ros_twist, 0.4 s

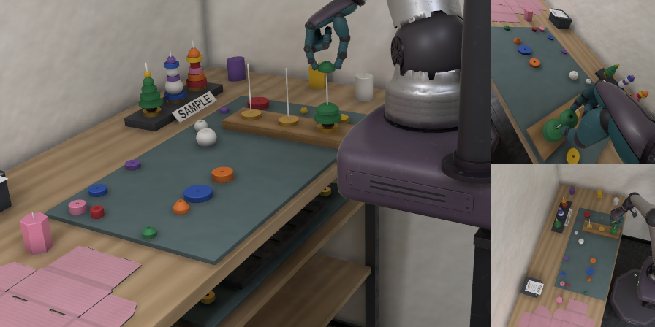R 391 -295 1016, -8 15 -98, 87 50 0, 18, tips 15 24 124, 15 69 125, 6 44 67, -10 41 59, -21 40 54. Base. Camera -330 1080 1504, 51 -75 -41, -84 -54 -7

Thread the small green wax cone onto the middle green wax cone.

twist: {linear: {x: 0.002, y: 0.001, z: -0.024}, angular: {x: 0.00, y: 0.00, z: 0.00}}
gripper: {position: 0.003}
thumb: {thumb_x: 0.000, thumb_y: 0.000, thumb_z: 0.000}
index: {index_x: 0.000, index_y: 0.000, index_z: 0.000}
middle: {middle_x: 0.000, middle_y: 0.000, middle_z: 0.000}
ring: {ring_x: 0.000, ring_y: 0.000, ring_z: 0.000}
little: {little_x: 0.000, little_y: 0.000, little_z: 0.000}
cmd_vel: {linear: {x: 0.000, y: 0.000}, angular: {z: 0.000}}
